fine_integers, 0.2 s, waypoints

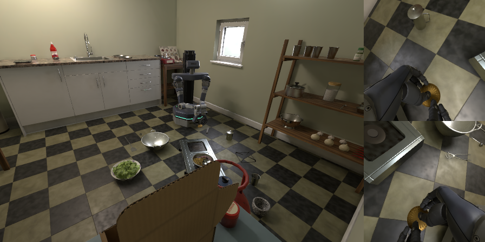R 491 -28 197, 6 54 -84, 4 -84 -54, 12, tips 15 34 125, 21 59 125, 3 63 136, -13 60 122, -28 62 109. L 491 27 198, 5 -54 -84, -4 -84 54, 18, tips 15 -34 125, 22 -64 125, -2 -69 125, -13 -59 121, -28 -62 109. Base. Camera 2399 -793 1241, -86 24 -44, 26 97 3
49104,-2830,19658,-25712,-261,-916,1245,1535,3381,12482,2076,5905,12521,303,6347,13621,-1252,5992,12179,-2754,6214,10911,49083,2721,19783,25732,-387,791,1782,1546,-3372,12464,2161,-6377,12531,-187,-6931,12540,-1263,-5929,12131,-2783,-6207,10910,0,0,0

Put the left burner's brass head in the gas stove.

49048,-2571,19780,-25655,-283,-914,0,1539,3384,12481,2103,5965,12608,374,5235,13332,-1253,5996,12187,-2796,6179,10910,49070,2478,19864,25636,-390,820,1392,1548,-3385,12461,2189,-6437,12584,-15,-6142,12349,-1240,-5931,12135,-2778,-6204,10912,-339,-2970,-219
